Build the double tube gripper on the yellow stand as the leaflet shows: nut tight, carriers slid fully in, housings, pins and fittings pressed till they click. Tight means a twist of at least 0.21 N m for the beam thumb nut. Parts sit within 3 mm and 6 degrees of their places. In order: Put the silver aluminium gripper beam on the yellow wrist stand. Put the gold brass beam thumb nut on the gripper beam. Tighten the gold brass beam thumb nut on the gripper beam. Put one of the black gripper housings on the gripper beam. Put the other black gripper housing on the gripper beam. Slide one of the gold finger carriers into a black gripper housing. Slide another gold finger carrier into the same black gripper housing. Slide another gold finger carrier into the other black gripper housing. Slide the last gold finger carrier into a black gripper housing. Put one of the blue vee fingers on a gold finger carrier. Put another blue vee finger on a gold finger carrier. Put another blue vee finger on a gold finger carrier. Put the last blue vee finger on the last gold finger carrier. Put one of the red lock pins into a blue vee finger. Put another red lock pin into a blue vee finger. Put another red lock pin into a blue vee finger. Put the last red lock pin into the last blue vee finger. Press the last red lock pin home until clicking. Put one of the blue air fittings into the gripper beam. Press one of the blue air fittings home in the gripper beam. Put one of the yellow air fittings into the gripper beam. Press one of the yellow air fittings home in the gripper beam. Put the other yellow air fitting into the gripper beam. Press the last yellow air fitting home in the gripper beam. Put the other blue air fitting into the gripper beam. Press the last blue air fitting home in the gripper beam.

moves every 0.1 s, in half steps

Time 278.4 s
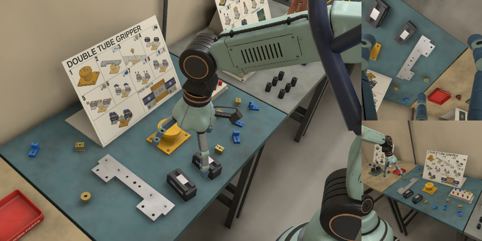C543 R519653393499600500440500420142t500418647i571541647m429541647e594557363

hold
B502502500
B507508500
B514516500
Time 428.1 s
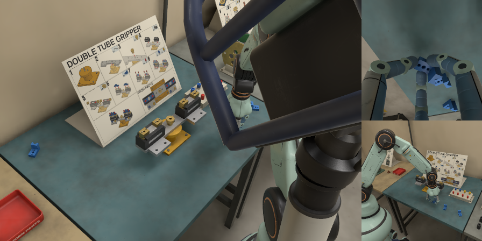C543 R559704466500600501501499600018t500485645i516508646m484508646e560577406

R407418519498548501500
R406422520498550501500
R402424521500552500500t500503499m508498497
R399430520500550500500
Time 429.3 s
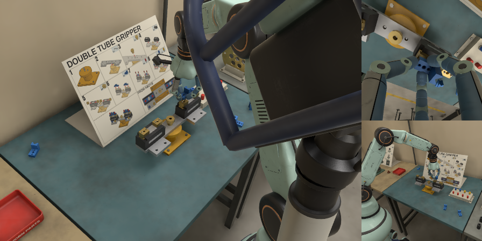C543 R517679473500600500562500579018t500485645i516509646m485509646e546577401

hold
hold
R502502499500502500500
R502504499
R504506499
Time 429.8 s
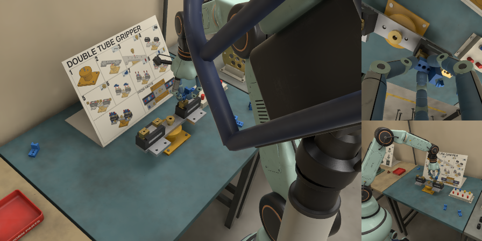C543 R518680473500600500562500578018t500485645i516509646m485509646e546577401

R504506499
R502506499500502500500
R502508499
R500510500
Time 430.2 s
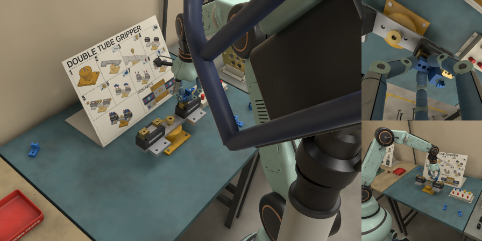C543 R518681473500600500563500578018t500485645i516509646m485509646e546578401

R500510500
R500510500
R500508500t500501500m509499497
R500508500
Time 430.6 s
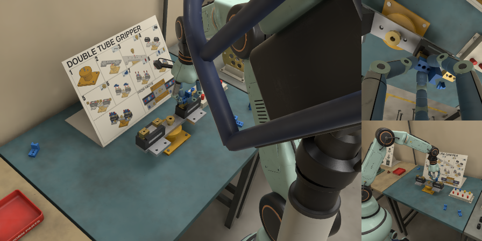C543 R518683473500600500563500578018t500485646i516509646m485509646e546578402

hold
R500500500t500502499
Ri492499497
hold
hold
Ri491498497m509498496
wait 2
Rt500501500i496499499m504499499
R500500500t500499500i500500499m499500500
R500498500t500498500i502501500m498501500
Rt500497500i503502500m497502500
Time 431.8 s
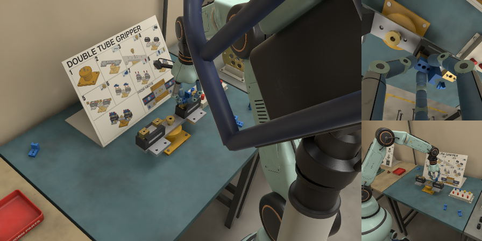C543 R518683473500600500563500578022t500483646i518509646m483509646e546578402

R501494502t500497500
R500486500t500499500i500501500m500501500
R502468499500492500500t500494500i503502500m497502500
R506444500500478500500
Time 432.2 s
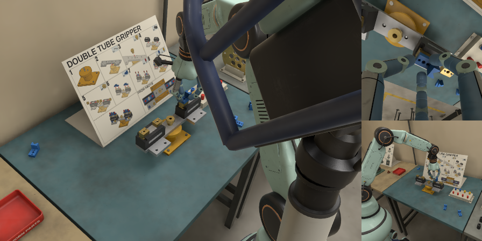C543 R519678473500600500559500581029t500478646i520511646m481511646e546577400

R523430505500464500500t500494501i503502501m497502501
R543434509500454500500
R568460516500442500500
R586500519498432501500m499501500
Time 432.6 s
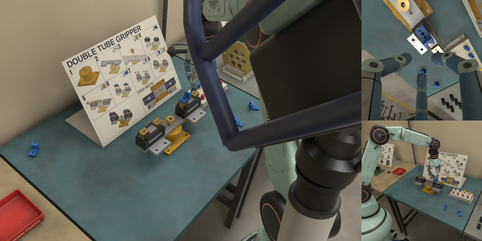C543 R530667476500600501525500597035t500474647i522513647m478513647e551573397

R592532519497424499500
R590550519499418498500
R583560517500416500500
R578566515500418500500
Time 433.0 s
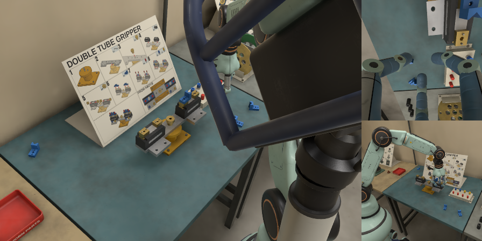C543 R549678479500600500465500594036t500474647i522513647m478513647e557575402

R577570517500418500500
R574576516500420500500
R572580515502426499500
R569580514502436499500
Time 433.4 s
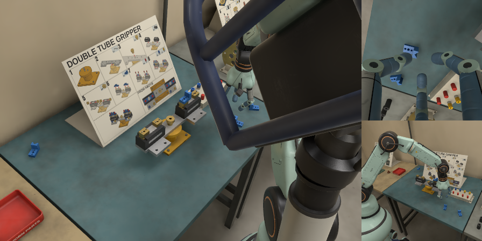C543 R565695483500600500420500560036t500474647i522513647m478513647e563581411

R556570510500450500500
R536556507500468500500
R516534503502484499500
hold
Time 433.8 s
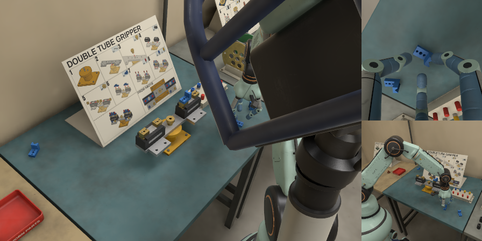C543 R572705484500600500409500542036t500474647i522513647m478513647e566587417

hold
R500500500
R502512499500502500500
R502524499500504500500
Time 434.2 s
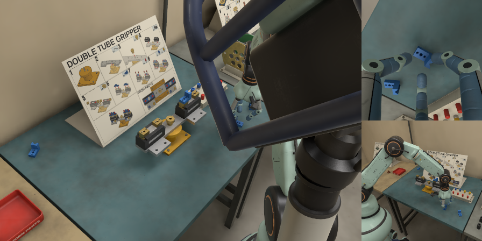C543 R572707484500600500409500543036t500474647i522513647m478513647e566588418

R502536499
R500540500500502500500
R500536500
R500526500
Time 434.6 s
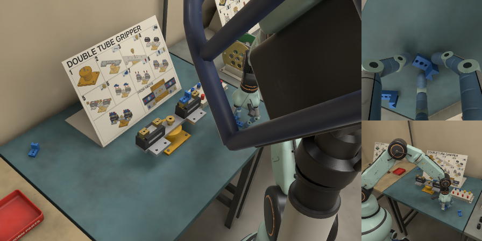C543 R572715484500600500410500544036t500474647i522513647m478513647e567592421

R500514500
R500504500
Rt500506500i496498500m504498500
hold
Rt500506500i496497500
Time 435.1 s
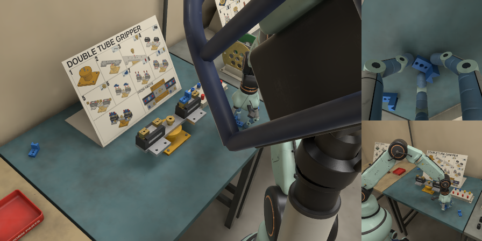C543 R572716484500600500410500544030t500478647i520512647m480512646e567592422

Rt500506500i496497500m504498500
Rt500505500i496497500m504498500
Rt500506500i496498500m504498500
Rt500501500i499500500m500499500
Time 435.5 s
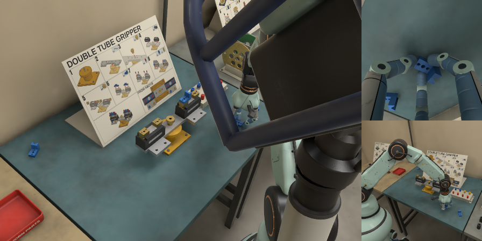C543 R572715484500600500410500544021t500483647i517509647m483510647e567592422

Rt500503498i495498498m504497498
Rt500506496i490495495m509495495
Rt500506497
Rm508496497
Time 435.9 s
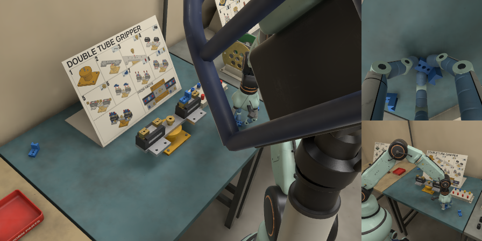C543 R572716484500600500410500544018t500486646i516508646m484509646e567592422

Rm508497497
Ri492497497
Rm508498497
hold
R500500500
R500490500
R498476501500498500500
R486454502500486500500i490496496m509497497
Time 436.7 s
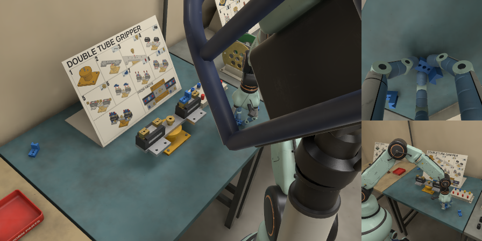C543 R572714484500600500410500544018t500486646i516509646m484509646e567591421

R471436501500468500500
R449422504500446500500
R430416505500430500500
R422418504500420500500
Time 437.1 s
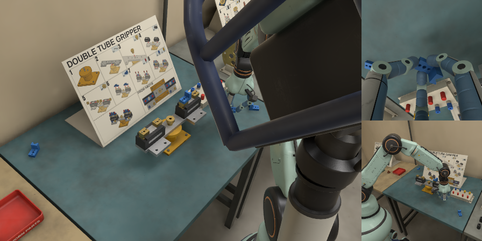C543 R562698485500600500400500508017t500486646i516508646m484509646e562584414

R418424505498414501500
R416432506498414501500
R412436507498418501500t500503499i490497496m510498496
R409446506498426501500
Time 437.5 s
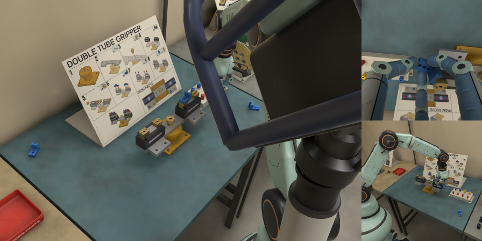C543 R546683486501600500412501453017t500486646i516508646m484509646e555581409

R413462505501440502500
R436490504501458502500
R463514503500476500500
R484518503500490500500
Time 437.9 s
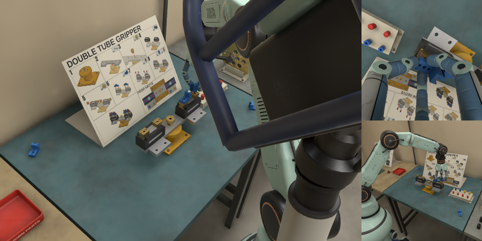C543 R529679487501600500438501421018t500486646i516509647m484510646e550583409

R496506501501498502500
Rm510497495
hold
hold
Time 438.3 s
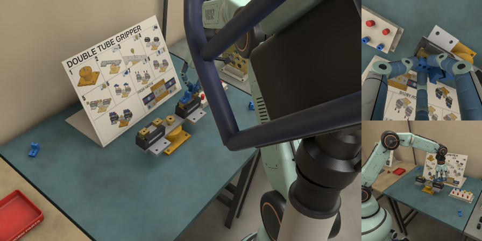C543 R529679487500600500439501421017t500486646i516509647m485510646e549583409

R500504500498502501500t500502499i490498495m509498496
R502506499497504503500
R504506499497504503500
R503506497496504501500
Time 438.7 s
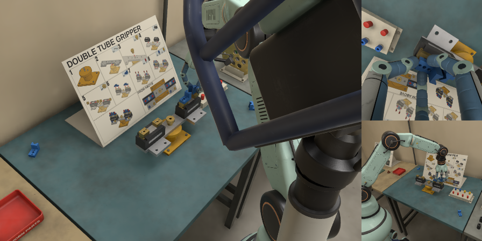C543 R529680487499600499437498422018t500486646i516509646m485510646e550583410

R501508497
R500508500
R500508500
R500510500
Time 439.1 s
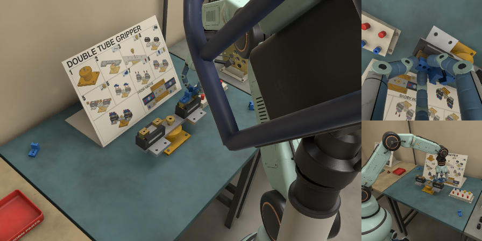C543 R529682486499600498436497423018t500486646i516509646m485510646e550584410

R500510500
R500508500
R500504500
Ri489498496
hold
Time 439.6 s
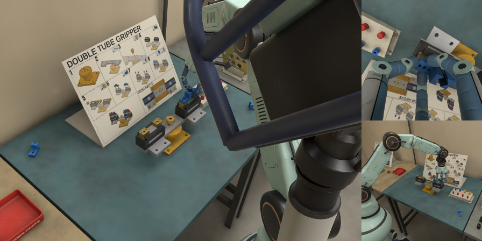C543 R529683486499600498436497423018t500486646i516509646m485510646e550585411

hold
R500500500t500501500i495499498m505499498
Rt500499500i500499500m501500500
R501498502t500498500i502501500m498501500
R501496502t500496500i503502500m496502500
R500492500t500496500i503502500
R503484501500502500500t500499500i500501500m500500499
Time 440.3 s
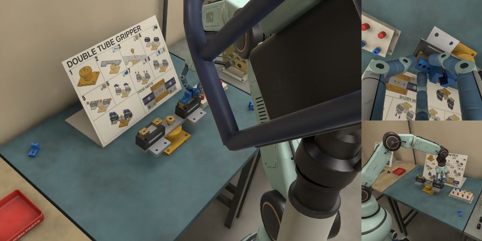C543 R529682486499600497436497423025t500482646i519510646m481511646e550584411

R517480507500506500500t500493500i503502500m497502500
R540480514500512500500
R568496522499522498500i503502500
R591516530501532497500t500497501m498501501
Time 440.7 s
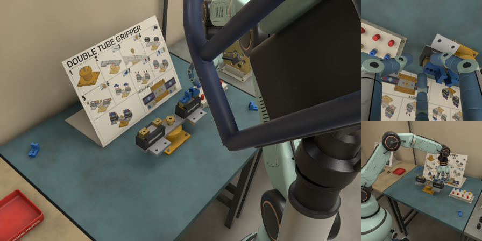C543 R538679489499600498429498429033t500476646i521512646m479513646e553584411

R601530535501540497500
R604536536501546497500
R601540535501548497500
R599544533501548497500
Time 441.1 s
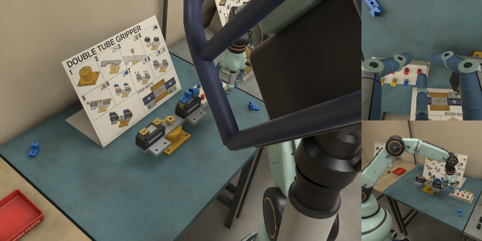C543 R557686496499600498412499452036t500474647i522513646m478513647e562589418

R599548535502548499500
R599550533502546499500
R594552531501540497500
R584552528501534497500
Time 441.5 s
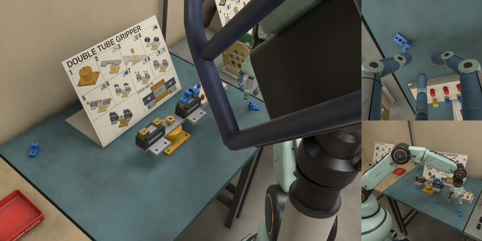C543 R581697504499600499401499489036t500474647i522513646m478513647e573598426

R564546522501524497500
R538536513502512499500
R516520505502506499500
hold
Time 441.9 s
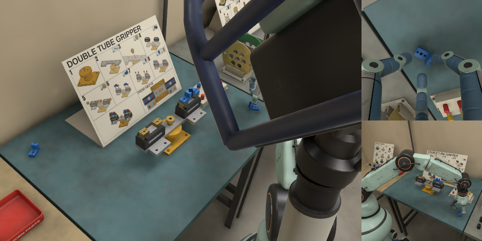C543 R591705508500600499400500501036t500474647i522513646m478513647e578605430

hold
R498512501501498497500
R498526501
R498538501
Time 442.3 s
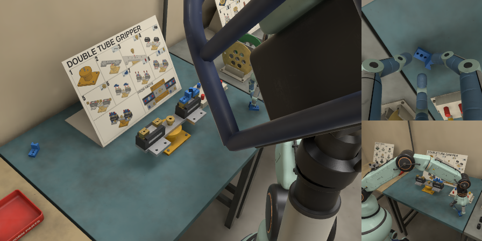C543 R591708508501600500400501501036t500474647i522513646m478513647e577606431

R500540500
R500536500
R500526500
R500514500
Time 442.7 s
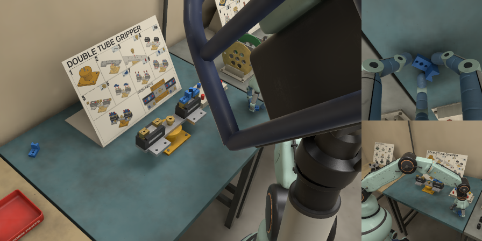C543 R591715508501600500400501500036t500474647i522513646m478513647e578610433

hold
Rt500506500i496498500m504497500
hold
Rt500506499
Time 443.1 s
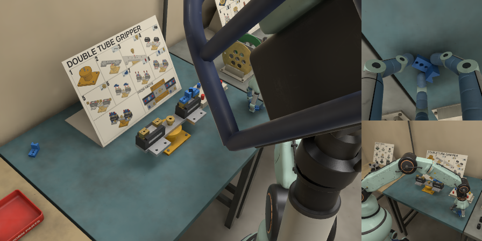C543 R590716508501600500400501500032t500477647i521512646m479512647e578610433

Rt500506500i496498500m504497500
Rt500505500i496498500m504498500
Rt500505500i496498500m504498500
Rt500501500i499500500m501500500
